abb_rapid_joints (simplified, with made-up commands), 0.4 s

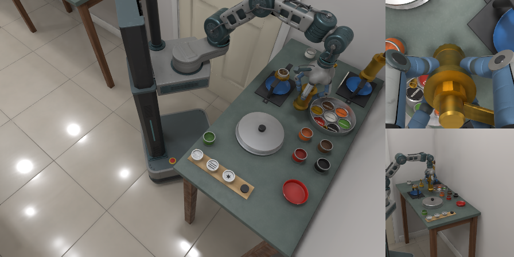R joints -12 67 36 66 -1 79 -92, 493 -350 149, 0 1 -100, 79 61 0, 45, tips 0 -32 156, 32 0 157, 0 32 157, -32 0 156. Torso joints 589. Base. Camera -150 -918 959, 14 52 -84, 97 -24 2
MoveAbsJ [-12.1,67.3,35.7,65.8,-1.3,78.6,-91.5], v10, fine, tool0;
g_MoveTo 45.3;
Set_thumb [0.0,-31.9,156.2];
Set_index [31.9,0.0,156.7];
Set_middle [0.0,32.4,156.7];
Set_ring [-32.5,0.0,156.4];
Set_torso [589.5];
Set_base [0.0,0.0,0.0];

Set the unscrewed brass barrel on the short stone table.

MoveAbsJ [-14.7,69.8,38.3,70.1,-0.2,71.3,-87.7], v150, fine, tool0;
g_MoveTo 30.5;
Set_thumb [0.0,7.9,130.3];
Set_index [-24.0,0.0,109.7];
Set_middle [0.0,-23.7,109.7];
Set_ring [22.5,0.0,110.4];
